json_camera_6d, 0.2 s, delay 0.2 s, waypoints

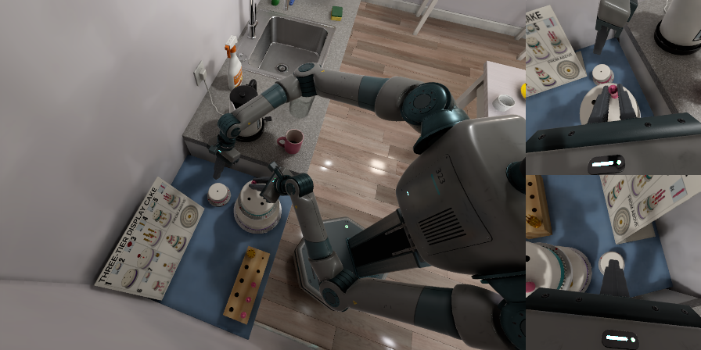R -194 2 1083, -30 68 67, -77 -59 26, 0. L -33 35 1024, -57 0 82, 52 -77 37, 18. Base. Camera 1196, 2 -42 -91
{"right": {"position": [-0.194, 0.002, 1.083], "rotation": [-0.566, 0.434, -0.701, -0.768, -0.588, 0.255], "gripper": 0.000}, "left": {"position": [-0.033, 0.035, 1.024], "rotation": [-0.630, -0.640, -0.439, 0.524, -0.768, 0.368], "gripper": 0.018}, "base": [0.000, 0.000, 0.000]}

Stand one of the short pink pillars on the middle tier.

{"right": {"position": [-0.194, 0.002, 1.083], "rotation": [-0.568, 0.426, -0.704, -0.764, -0.591, 0.258], "gripper": 0.000}, "left": {"position": [-0.033, 0.036, 1.025], "rotation": [-0.630, -0.641, -0.439, 0.524, -0.768, 0.368], "gripper": 0.039}, "base": [0.000, 0.001, 0.000]}
